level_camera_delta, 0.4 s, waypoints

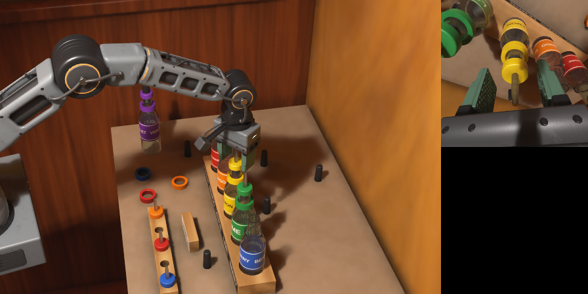R 36 956 1144, 1 100 1, -78 0 63, 56. Base. Camera 1178, 0 63 78, 100 0 0

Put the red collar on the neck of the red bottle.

R466467477500494500508
